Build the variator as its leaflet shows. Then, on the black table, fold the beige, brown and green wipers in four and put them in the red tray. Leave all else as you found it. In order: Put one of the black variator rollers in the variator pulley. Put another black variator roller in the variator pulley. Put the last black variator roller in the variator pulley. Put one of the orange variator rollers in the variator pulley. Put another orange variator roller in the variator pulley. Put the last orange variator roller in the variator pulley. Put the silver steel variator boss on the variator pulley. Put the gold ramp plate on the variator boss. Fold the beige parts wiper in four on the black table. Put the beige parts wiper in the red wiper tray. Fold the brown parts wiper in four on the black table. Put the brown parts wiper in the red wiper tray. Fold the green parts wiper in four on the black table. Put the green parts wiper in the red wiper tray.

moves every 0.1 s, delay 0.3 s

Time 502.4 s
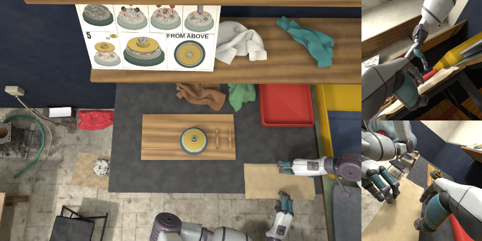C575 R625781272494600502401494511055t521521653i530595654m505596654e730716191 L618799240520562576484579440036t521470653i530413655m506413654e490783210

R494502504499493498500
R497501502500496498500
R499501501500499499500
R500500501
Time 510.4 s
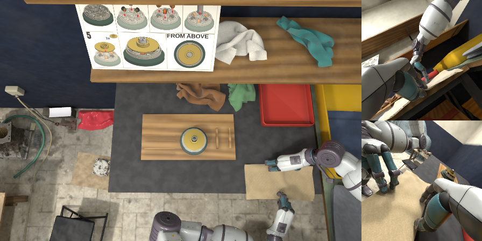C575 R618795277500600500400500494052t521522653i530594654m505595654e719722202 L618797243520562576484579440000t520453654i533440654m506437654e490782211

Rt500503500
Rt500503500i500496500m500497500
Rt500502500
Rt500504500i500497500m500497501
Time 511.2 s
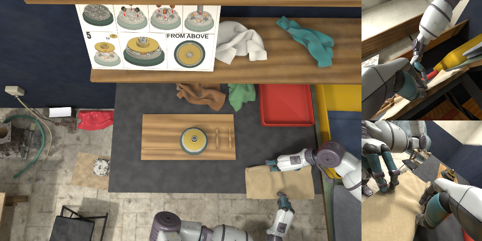C575 R618795277500600500400500494031t522535652i530584654m506587654e719722202 L618797243520562576484579440000t520453654i533440654m506437654e490782211

hold
Rt500508499i500495499m500496499
Ri500495499
Rt500510497i500493498m500496499
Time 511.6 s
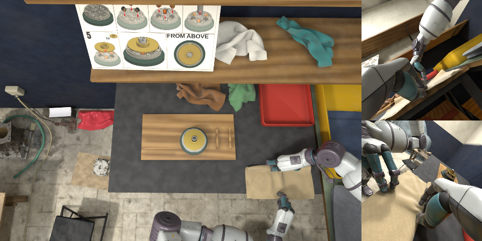C575 R618795277500600500400500494024t522538652i530581654m506584654e719722202 L618797243520562576484579440000t520453654i533440654m506437654e490782211

Rt500508498m500497500
Rt500508498i500495499m500496500
hold
Rt501508498i500494499m500496500
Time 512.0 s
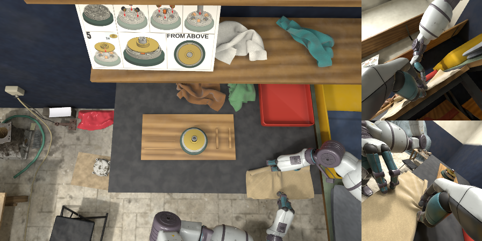C575 R618795277500600500400500494014t522544651i530576653m506580653e719722202 L618797243520562576484579440000t520453654i533440654m506437654e490782211

hold
Rt500508497i500493498m500497499
Rt500507498m500497499
Rt500508497i499492498
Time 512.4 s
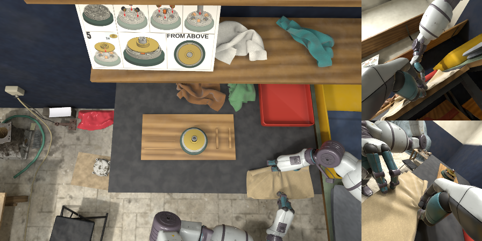C575 R618795277500600500400500494005t523549650i530573652m506576653e719723202 L618797243520562576484579440000t520453654i533440654m506437654e490782211

Rt500509498m501498500
Rt500509497i499492498m501498500
Rt500509497i500491497
Rt500510497m500498500
Ri500490497m500498500
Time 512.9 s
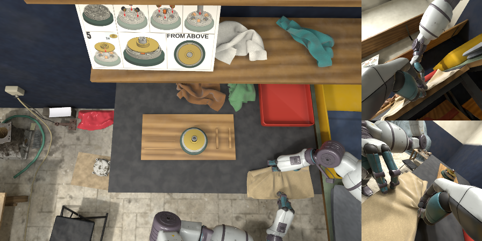C575 R618795277500600500400500494000t523552650i529571653m506572652e719723202 L618797243520562576484579440000t520452654i533440654m506437654e490782211

hold
Rt500510497i500489497m500498500
Rt500511496m500498500
hold
Rt500511496i499488496m500498500
hold
Rt501511496
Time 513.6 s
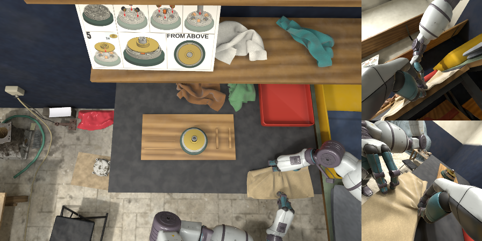C575 R618795277500600500400500494000t523554650i530571654m506568652e719722202 L618797243520562576484579440000t520452654i533440654m506437654e490782211

Rt501512496i499487496m500499500
Rm500499499
Ri499487495m500498499
Rt501513495i499487495
hold
Ri500487495 L500499500
R501501500 L500498500
R500499500 L500495500e501498504
R500497499m500498500 L500493499
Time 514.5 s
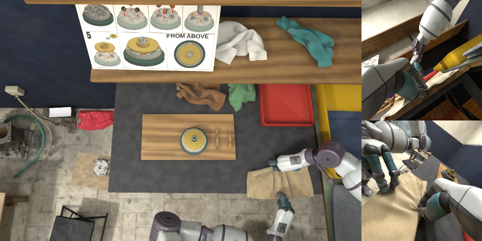C575 R618795277500600500400500494000t522555651i529570654m506565651e719722202 L618797243520562576484579440000t520452654i533440654m506437654e490782211

R500494499 L500490499
R501493500 L500490500
R500492500 L500488501
R500491501i499488495 L500488502
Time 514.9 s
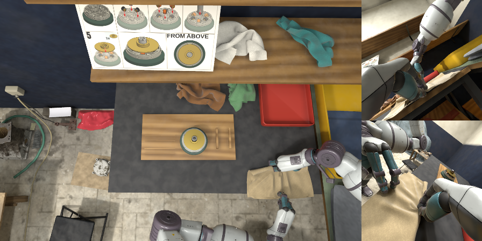C575 R618794277500600500400500494000t521557650i530567654m506565652e719722202 L618795243520562576484579440000t520452654i533440654m506437654e490782212

R500490501 L500487502e501496506
R500489501 L500486503
R500488501 L500485504
R500487501 L500485504
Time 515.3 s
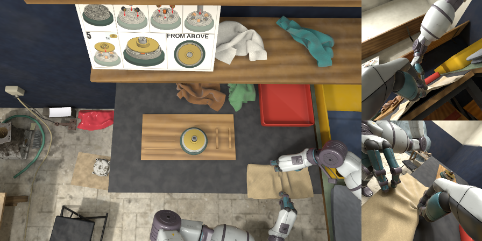C575 R618791277500600500400500494000t521557650i530568654m506565652e720721202 L618790243520562576484579440000t520452654i533440654m506437654e490781212

R500488501 L500487503
R500491501t502510496i499489496 L500490502
R500494502t501502499i499494498m500501500e501494502 L500493502
R500496501t500495501i500499500m499503501 L500496502e501497505
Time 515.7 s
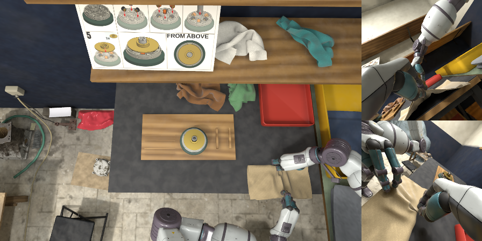C575 R618786277500600500400500494000t521557650i531567654m506565652e720719202 L618784244520562576484579440000t520452654i533440654m506437654e490780215

R500498501t500493502i500501501m499504502 L500498501
Rt500494501i500501500
Rt500492502i500502501
Rt500498501i500498500m500497500
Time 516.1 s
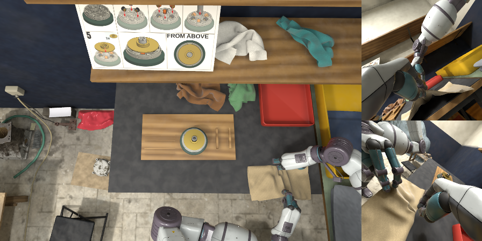C575 R618783278500600500400500494000t520553651i530568654m506568653e721717203 L618781245520562576484579440000t520452654i533440654m506437654e491779216

Ri500496500m500496500
Rt501496501i500504500m500504501
R500500500499500500500t501491500i500510500m500510500 L500499501
R500499501497501500500t501488500i500515501m500513500 L500498502
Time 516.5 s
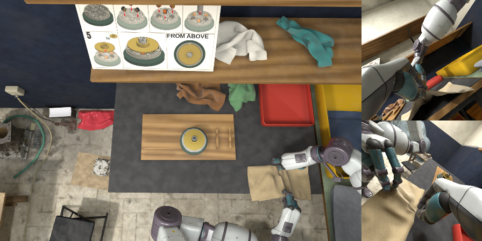C575 R618783278500600500400500494000t520547653i530568655m505568654e721717203 L618781245520562576484579440000t520452654i533440654m506437654e491779216

R500499501495501500500t500489500i499512500m500512500 L500496503
R499499502494501500500t500489500i499511499m500511500 L500496503
R500499502494500500500t500489500i500510499m500511500 L500495503
R500499502494500500500t500488500i500511500m500511500 L500495503
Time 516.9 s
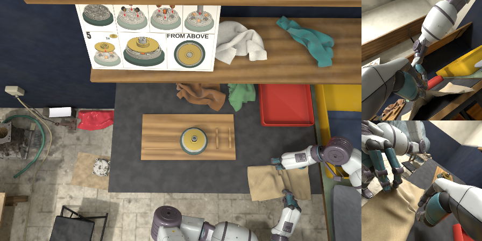C575 R618783278500600497400499495019t521538653i530579655m505577654e720717204 L618781246520562576484579440000t520452654i533440654m506437654e491779217

R500499502494501499500t500488500i500511500m500512500 L500495503
R499499502494501499500t500490500i500510500m501510500 L500496503
R500499502494501499500i500506500 L500495503
R500499502494501500500m500503500 L500495504
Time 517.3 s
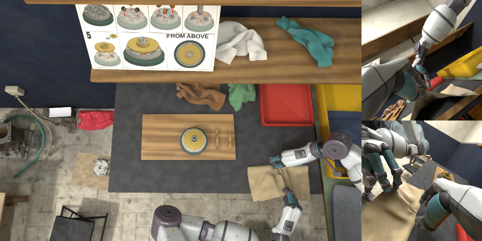C575 R618783278500599488400499496049t521523653i530593655m505593654e717717207 L618779247520562576484579440000t520452654i533440654m506437654e491778217

R500499502493501500500 L500495504
R500499502493501500500 L500496503
R500500502494500500500 L500495503
R500499501494500500500 L500495504
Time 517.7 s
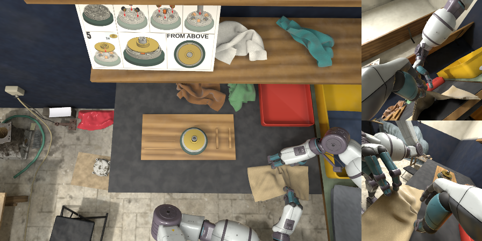C575 R618782278500598479400499497061t521517653i530599655m506599654e715718209 L618777248520562576484579440000t520452654i533440654m506437654e491777218

R500499501494501499500 L500495504e500496505
R500499502494501499500 L500496503e500496505
R500499502494501500500 L500496502
R500500502494501500500 L500498502
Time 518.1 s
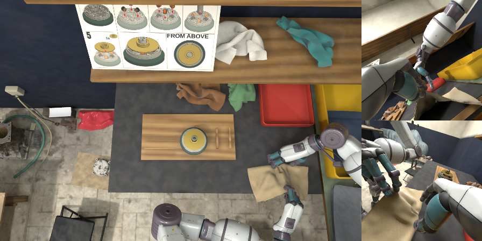C575 R618782279500596471400499498062t521517653i530599655m506599654e712718212 L618775250520562576484579440000t520452654i533440654m506437654e491776219

R500499502494501500500 L500498501
R499499502494500499500
R499500501495500499500
R499500501497500500500e496497505
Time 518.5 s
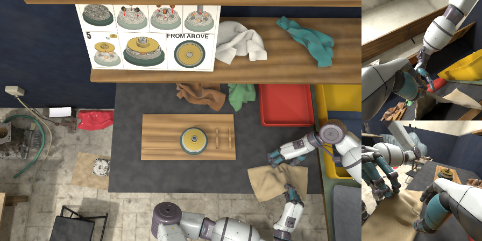C575 R618781279499593463400499499062t521517653i530599655m506599654e709719214 L618774251520562576484579440000t520452654i533440654m506437654e491776220

R501500500498500500500
L500500500
R500500500
hold
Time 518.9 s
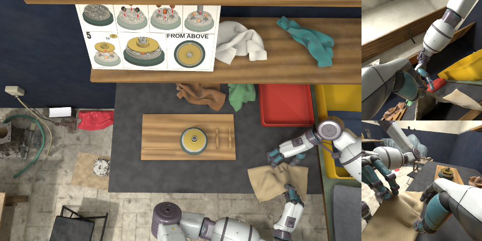C575 R618781279500591458400499499062t521517653i530599655m506599654e707719216 L618774251520562576484579440000t520452654i533440654m506437654e491776220

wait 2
R500501497t500498500i500502500m500502500
R501503494501500500500t500494500i500506500m500505500
R501505490503500500500t500493500i500507500m500506500
R502506489504501500500
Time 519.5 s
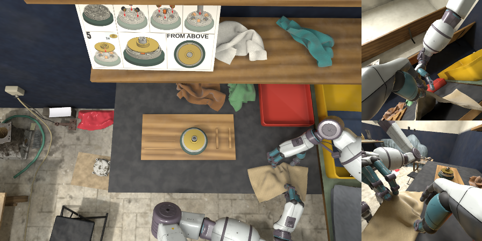C575 R618781279500591458400500499062t521517653i530599655m505599654e707718216 L618774251520562576484579440000t520452654i533440654m506437654e491776220

R501507489504501500500
R501507490504500500500
R500508493
R500509496503500500500
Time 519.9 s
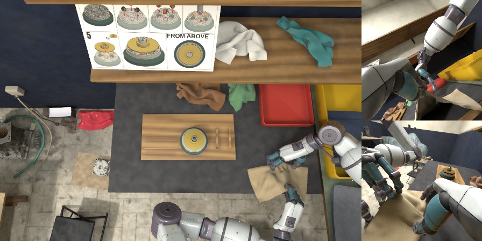C575 R618783276500592461400500500074t521511653i530606655m505605654e710719213 L618774251520562576484579440000t520452654i533440654m506437654e491776220

R500510498
R501510498
R501510499
R500510499
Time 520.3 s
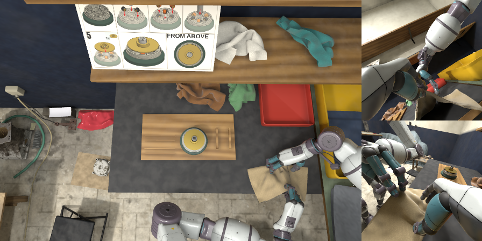C575 R618787273500594465400500500075t521510653i530606655m505605654e713720210 L618774251520562576484579440000t520452654i533440654m506437654e491776220

R499509500e498501501
R499507500
R500505500
R500506499
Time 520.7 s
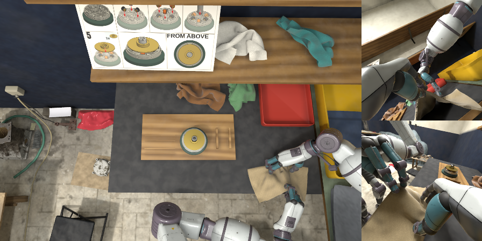C575 R619791273500594466400500500075t521510653i530606655m505605654e713722210 L618774251520562576484579440000t520452654i533440654m506437654e491776220

R500505500
hold
R500501500
Rt500502500i500498500m500499500
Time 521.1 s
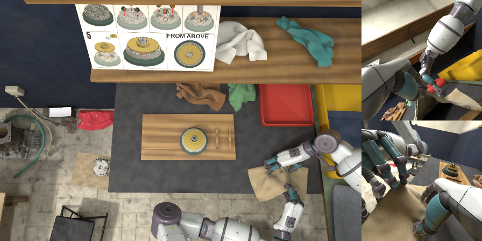C575 R619793273500594466400500500075t521510653i530606655m505605654e712723210 L618774251520562576484579440000t520452654i533440654m506437654e491776220

R499500500
R498500500t500504500m500498500
R497500500t500502500m501500500
Rt501507500i500496500m500498500
R498500500t501514500i500491500m500496500
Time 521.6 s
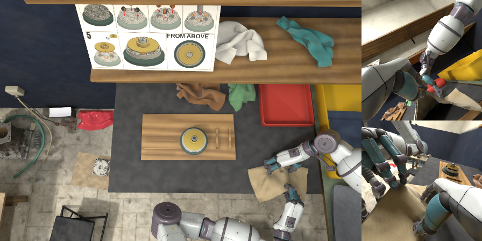C575 R618794273500594466400500500072t521512653i530604655m505605654e712723210 L618774251520562576484579440000t520452654i533440654m506437654e491776220

R497500500t501521498i500487499m500493499
R497500500t501520498i500487499m500491499
R497500500t501514498i500489499m500491499
R498500500t500505500i500494500m500493500
